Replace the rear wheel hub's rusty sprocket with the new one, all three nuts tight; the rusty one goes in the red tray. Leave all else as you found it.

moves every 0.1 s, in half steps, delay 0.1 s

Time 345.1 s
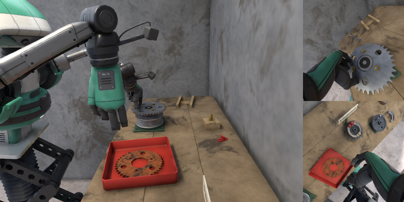C519 R479549373493576564507564424039t516519624i524574625m506573625r490540566l478539560e412527321 L481586481500600500485500401010t517471606i518435608m506457574r490460566l478461559e434516525

L500500500500510500500t500495500i500505500e494482501
L500500500500520500500e490470502
L500498502500520500500i501505500
L498498502500512500500t500498500i501505500
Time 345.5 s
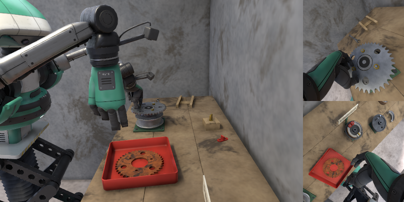C519 R479549373493576564507564424039t516519624i524574625m506573625r490540566l478539560e412527321 L481587481500600500477500403004t517467606i518439608m506457574r490460566l478461559e433513526

L500500500500510500500i501505500
L500500500500516500500t500503500i500505500
L500500500500536502500t500500499i500502498
L500500502498560502500t500498498i500503497m500500498r500499498l501500498
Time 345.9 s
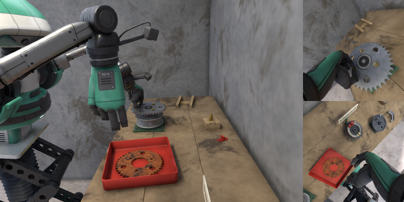C519 R479549373493576564507564424039t516519624i524574625m506573625r490540566l478539560e412527321 L481586482500600500467500406003t517467606i518443609m506457574r490460566l478461559e432512528

L502500502498584500500i501503497m500500497r500500497
L502500502500602500500t501496499i501505498m500500497l501500497
L502500502500610500500m500500497r500500497
L502500502498612500500t501496498i501506498m500500497r500500497l500500498e428510583
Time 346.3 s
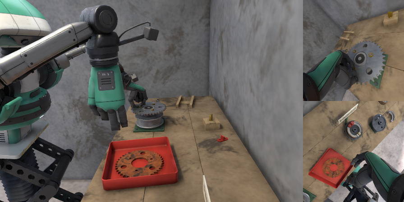C519 R479549373494576564507565424039t516519624i524574625m506573625r490540566l478539560e412527321 L481586482499600500419500442002t517466606i519443608m506457571r490460563l479461557e422513542

L500502502498612500500t501495497i501507497m500500497l500500498
L500502500500610500500t501493497m500500497r500499497l500499498
L500502500500602500500i502508496m500500497l500499498e447522547
L500504500498594500500t501492496i502509496m500500497r500499498l500499498
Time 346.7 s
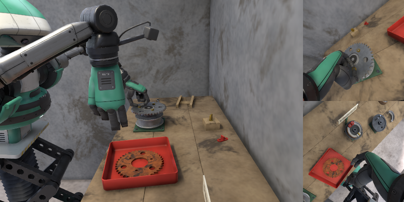C519 R479549373493576564506565424039t516519624i524574625m506573625r490540566l478539560e412527321 L482586482499600501401499515002t517466606i518443608m506457567r490459559l479460554e410516555

L498504500498586500500
L498502500498582500500m500499498r500499498l500499498
L498502498498580500500
L498504498498584502500e520556498
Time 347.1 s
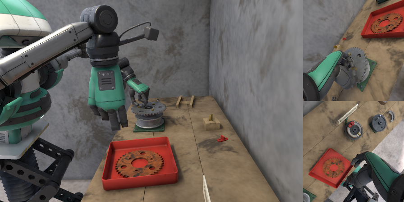C519 R479549373494576564506565424039t516519624i524574625m506573625r490540566l478539560e412527321 L482586482500600500427500569002t517466606i519443609m506456564r490458557l478459552e407521558

L498504498500592502500m500499499r500499499
L498504498498600502500
L496504499498606502500
L496504499498610502500
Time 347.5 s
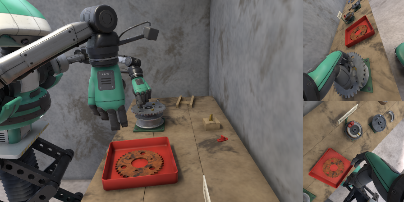C519 R479549373494576564507564424039t516519624i524574625m506573625r490540566l478539560e412527321 L482586482501600501474499597002t517466606i519443609m506455563r490458556l478458551e413528555

L495504497500614502500
L495504497500608502500e573510422
L496504499501592504500
L496504499501566504500
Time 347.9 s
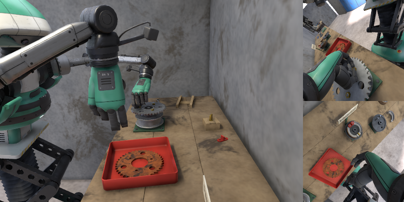C519 R479549373494576564507564424039t516519624i524574625m506573625r490540566l478539560e412527321 L482587481501600500555500584002t517466606i519443609m506455563r490457556l478458551e429533540

L496504501500536502500
hold
hold
L498504500
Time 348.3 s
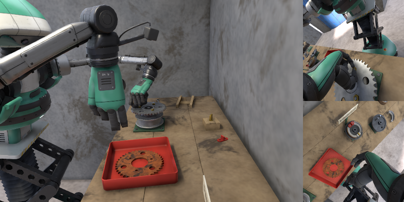C519 R479549373494576564507564424039t516519624i524574625m506573625r490540566l478539560e412527321 L481587481501600499572500569002t517466606i519443609m506455563r490457556l478458551e431533536

L500500500500500500500
hold
hold
hold
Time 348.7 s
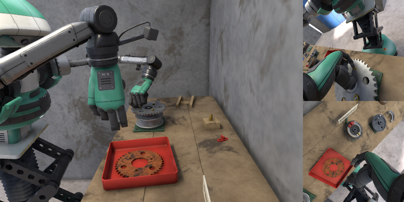C519 R479549373494576564507564424039t516519624i524574625m506573625r490540566l478539560e412527321 L481587481502600499572499569002t517466606i519443609m506455563r490457556l478458551e431533537

L500500500500500500500
hold
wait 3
L500502500501496504500t501496498i500505498
L498504500501490506500t500499500i500501500
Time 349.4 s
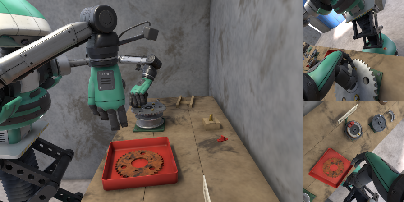C519 R479549373494576564507564424039t516519624i524574625m506573625r490540566l478539560e412527321 L481587481503600499573499569002t517466606i519443609m506455563r490457556l478458551e431533537

L498504500501472506500t500501500i500499500
L498504502501452504500t500502500i500498500
L498504502501420504500t500503500i500497500e455498557
L501500504498394502500t500503500i500497500
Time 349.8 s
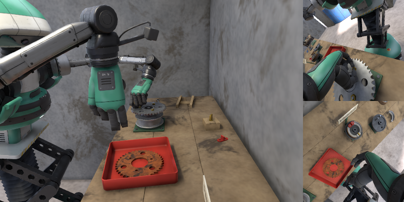C519 R479549373493576564506565424039t516519624i524574625m506573625r490540566l478539560e412527321 L481587481500600501554499584005t517467606i519441609m506455563r490457556l478458551e426533543

L499498504498380500500t500505500i499493499m500501504r500502502l500501502e423486576
L498496502498378500500t500502500m500502507r500501504l500501503
L498496500498388500500i498496499m500502508l501503504
L500498500498400500500i499500500m500500506r500501506l501501505e448472534
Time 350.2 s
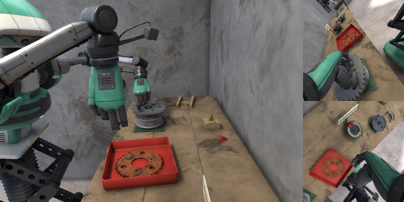C519 R479549373494576564507565424039t516519624i524574625m506573625r490540566l478539560e412527321 L482587482500600501476499597011t517472606i518434608m506457568r490459559l478460553e412530556

L500498500498408500500m500500504r500501505
L498498500500410500500r500501505l500499503
L498498500500412500500i500501500r500500502l500500502
L498498500500408500500m500500501r500500501
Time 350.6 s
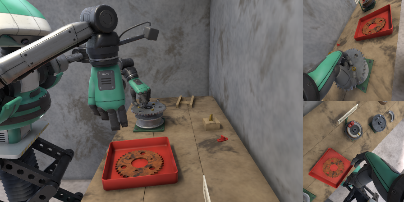C519 R479549373493576564507564424039t516519624i524574625m506573625r490540566l478539560e412527321 L481587482499600500423499563010t517471606i517435608m506457573r490460565l478460558e407525559

L500498500500404500500
L500498500502398500500
L500498500502388500500
L500500500502380500500e579486431
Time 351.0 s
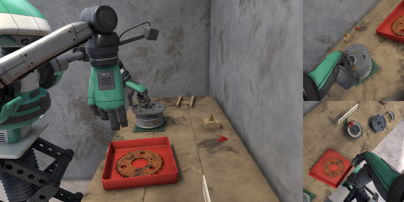C519 R479549373493576564507564424039t516519624i524574625m506573625r490540566l478539560e412527321 L481586482499600499400499501010t517471606i517435608m506457574r490460566l478461559e414523553

L500500500502376500500
L498500498504376501500
L497500497502376502500e573492402
L495500495502376502500e559460395
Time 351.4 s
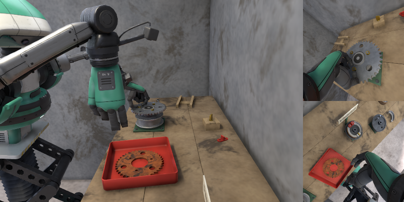C519 R479549373494576564507564424039t516519624i524574625m506573625r490540566l478539560e412527321 L481587482500600499433499426010t517471606i517435608m506457574r490460566l478461559e429522537

L495498497502376502500e543430388
Re500502498 L495498497502380502500e528432395
L499496496502396502500e516454415
L500498498500420502500e512482444
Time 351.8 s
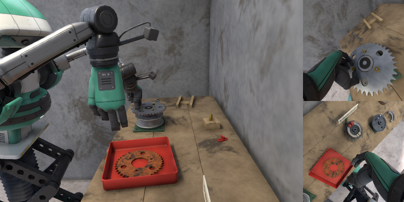C519 R479549373494576564507564424039t516519624i524574625m506573625r490540566l478539560e412527321 L480587481500600500501500400010t517471606i517435608m506457574r490460566l478461559e435512521

L500500498500456502500
L500496500500484500500
hold
hold
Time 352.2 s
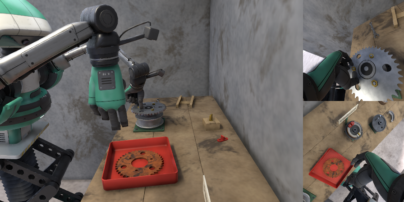C519 R479549373493576564507564424039t516519624i524574625m506573625r490540566l478539560e412527321 L480587481500600501537501407010t517471606i517435608m506457574r490460566l478461559e436510514

L500500500498502500500
L500500500498510500500t500495500i500505500
L500500500500520500500
L498498500500518500500i500505500
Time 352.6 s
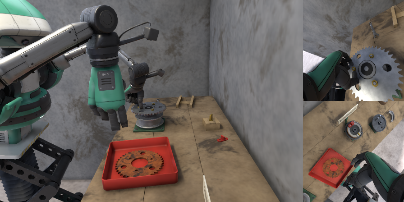C519 R479549373493576564506564424039t516519624i524574625m506573625r490540566l478539560e412527321 L480587481500600500533500406007t517469606i518437608m506457574r490460566l478461559e436510515

L498498500500512500500i500505500
L500498500500510500500t500499500i500505500
L500500500500516500500t500498500i500503500
L500500502500536500500t500502500i500502499e492484508
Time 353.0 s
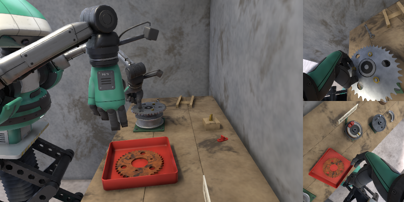C519 R479549373493576564507564424039t516519624i524574625m506573625r490540566l478539560e412527321 L480587481500600500524500403002t517466606i518442609m506457574r490460566l478461559e435509516

L500500502500560500500t501499498i501504497m500500499
L501500504500586500500t501495497i502507496m500500497r500500497l501500497
L501500504500604502500i501506497e467474552
L503500503500614502500m500500497r500500497
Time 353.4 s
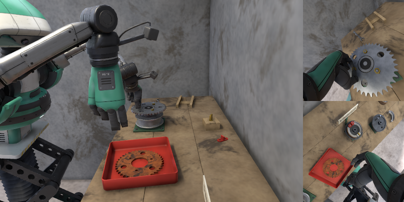C519 R479549373493576564507565424039t516519624i524574625m506573625r490540566l478539560e412527321 L480587481500600500477500403002t517466606i519442608m507457572r490460564l479461558e431504523

L503500503500616500500t501494497i501507496m500500497r500500497l500500498e448484579
L503500503498616500500m500500497l500500498
L502502502498616500500t501493496m500500497r500500497l500499498e436524600
L502502502500616500500e434546601
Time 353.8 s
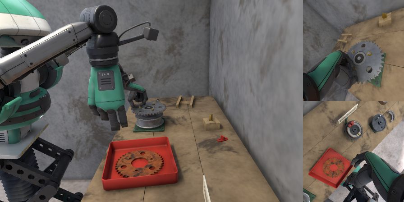C519 R479549373493576564507565424039t516519624i524574625m506573625r490540566l478539560e412527321 L481586482499600500419499441002t517466606i519443608m507457569r490460561l479461555e423502535

L502502502500614500500m500500497r500499497l500499498e436564592
L500502502500604500500
L500502502498596500500m500500497l500499498
L500502500498588502500m500499498r499499498
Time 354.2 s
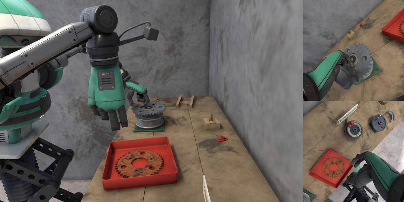C519 R479549373493576564506565424039t516519624i524574625m506573625r490540566l478539560e412527321 L482586482500600501403499524001t518466606i519442608m507457565r491459558l479459553e409514555

L500502500498584502500
L500502500498580500500e499540515
L500502498498582500500m500499499r500498499e508566510
L500502498498588500500e524576499
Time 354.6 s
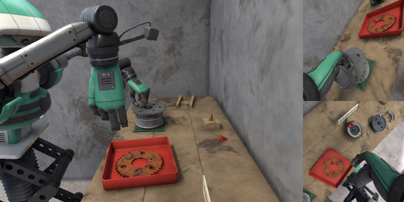C519 R479549373494576564507565424039t516519624i524574625m506573625r490540566l478539560e412527321 L482587482500600501432499574002t517466606i519442608m507456564r490459556l478459551e408522557

L498502498498594502500e539570483
L498502498498604502500
L498504498498612502500
L495504497498616502500e575518432
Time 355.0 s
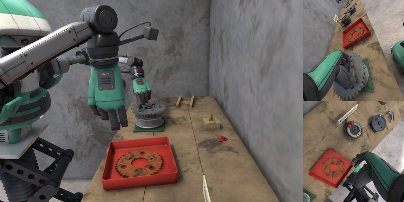C519 R479549373494576564506564424039t516519624i524574625m506573625r490540566l478539560e412527321 L482587482500600501494499600002t517466606i519442608m507455563r490457556l478459551e418532551

L495504497500614500500
L495502497500600500500
L496502499500578502500
L496502499500546502500e530498461
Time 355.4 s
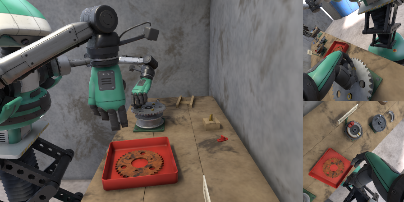C519 R479549373493576564507564424039t516519624i524574625m506573625r490540566l478539560e412527321 L481587481501600500562500578002t517466606i519442608m507455563r490457556l478459551e430534538

hold
hold
hold
L500500500500500500500
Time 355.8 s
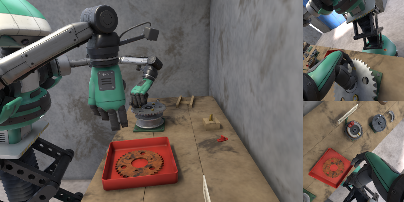C519 R479549373493576564507564424039t516519624i524574625m506573625r490540566l478539560e412527321 L481587481500600499572500569002t517466606i519442608m507455563r490457556l478459551e431534536

hold
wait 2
L498500500500498502500t501496498i501505498
L498502498502492502500t500499500i500501500
L498502500502474502500t500501500i500499500
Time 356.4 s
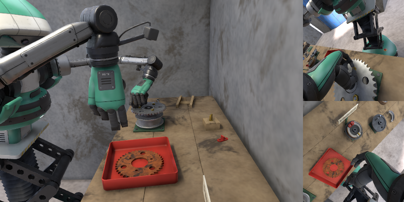C519 R479549373493576564507564424039t516519624i524574625m506573625r490540566l478539560e412527321 L481587481500600500571500571002t517466606i519442608m507455563r490457556l478459551e431534536

L498502500500452500500t500502500i500498500
L498502502500420500500t500503501i499497500e452498562
L501500504500394500500t500504501i499497500
L501498504500380500500t500504500i499496500e423486576
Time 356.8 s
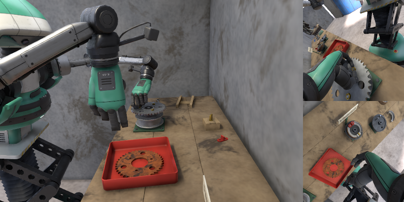C519 R479549373493576564506565424039t516519624i524574625m506573625r490540566l478539560e412527321 L481588481499600501528499596007t517469607i518439608m507455563r490457556l478459551e423533547

L501496504498378498500t500502499i500496500m500501503r500501502l500501502
L500496502498388498500
L500498500498400498500t500499500m500500506r500501504e448470534
L500498500500408498500m500500506l501502503
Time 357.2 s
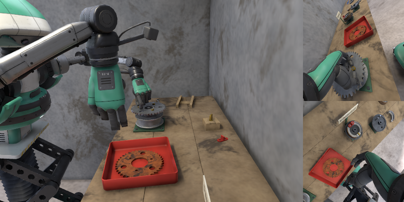C519 R479549373493576564507564424039t516519624i524574625m506573625r490540566l478539560e412527321 L482587482499600501452499588010t517471606i518436608m507456566r490458558l478460553e410529557

L498496500500410500500m500500506r500502506l501502503
L498498500500412500500m500501505r500501505l501502503
L498498502500410500500r500501505l500500502
L500500502500404500500r500500502l500500502
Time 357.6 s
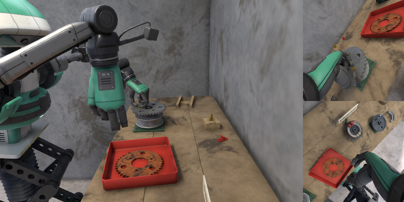C519 R479549373493576564507564424039t516519624i524574625m506573625r490540566l478539560e412527321 L481587482499600500410499544009t517470606i518435608m507457573r490460564l479462557e407525558

L500498500502396500500r500500502
L500498498502388500500l501500502
L500498498502380500500
L500498498502376500500l500499501e584490418
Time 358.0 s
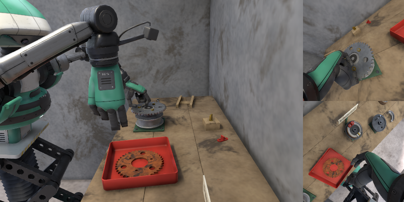C519 R479549373494576564507564424039t516519624i524574625m506573625r490540566l478539560e412527321 L481587482499600499405499470009t517470606i518435608m507457574r490460566l479462559e418524550

L498498498502376500500m500500501
L497498497504376501500e573490402
L495500497503376503500e559460395
L495500497502376502500e543434390
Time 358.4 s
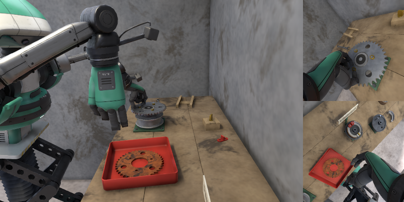C519 R479549373494577564507564424039t516519624i524574625m506573625r490540566l478539560e412527321 L481587481500600499460499408009t517470606i518435608m507457574r490460566l478461559e432520532

L495500497502380502500e528428395
Re500494498 L499496496502396502500e516448415
L500496498500420500500
L500500498500456500500
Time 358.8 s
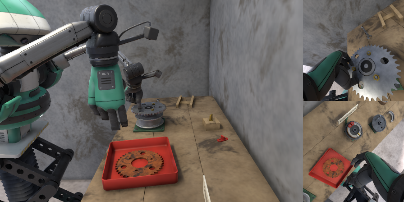C519 R479550373493576564507564424039t516519624i524574625m506573625r490540566l478539560e412526321 L480587481500600500531500405009t517470606i518435608m507457575r490460566l478461559e436510515

hold
hold
hold
L498500500
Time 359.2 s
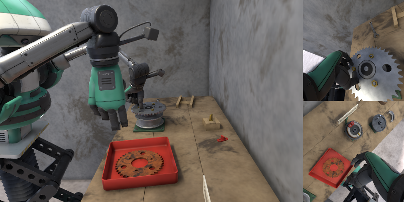C519 R479549373493576564507564424039t516519624i524574625m506573625r490540566l478539560e412526321 L480587481500600500537500407009t517470606i518435608m507457575r490460566l478461559e437511515

L498500502500508500500t500495500i500505500e498492498
L500500502500516500500
L500500500500516500500i500505500
L500500500500510500500i500505500
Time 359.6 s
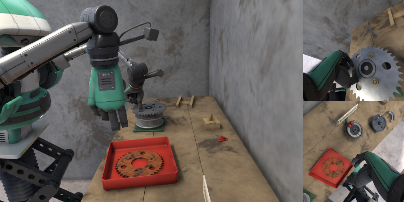C519 R479549373493576564506564424039t516519624i524574625m506573625r490540566l478539560e412526321 L480587481500600500531500405003t517466606i518440608m507457574r490460566l478461559e436510515

L500500500500506500500t500499500i500505500
L500500500500506500500t501500499i501503498m500500499r500500499
L500500500500510500500t501493495i502509493m500500497r500500497l500500498
L500500500500516500500t502486491i503515489l501500497
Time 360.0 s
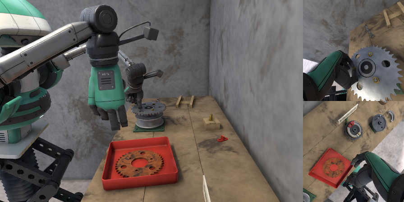C519 R479549373493576564507564424039t516519624i524574625m506573625r490540566l478539560e412526321 L480587481500600500525500403002t518466606i518442608m507457573r490460565l478461559e436509515

L500498500500536500500t502484490i504516489m500500497r500500497
L500498502500560500500t502482490i504518489m500500497r500500497l501499497
L503498503500586502500m500500497r500500497e474474541
L503498505500606502500m500500497r500500497l500500498e463466553
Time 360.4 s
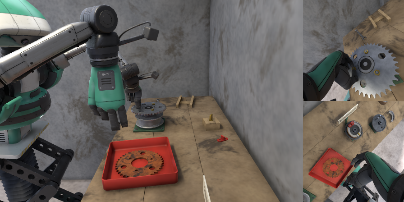C519 R479549373493576564507565424039t516519624i524574625m506573625r490540566l478539560e412526321 L480587481500600500486500401001t518466606i518442608m507457569r490460561l479460555e433506520

L503500505500616502500i504518488m500500497r500500497l500500498
L503500505498618500500
L503500503498618500500t502481489m500500497r500499497l500499498e440500589
L502500502498618502500e436526598
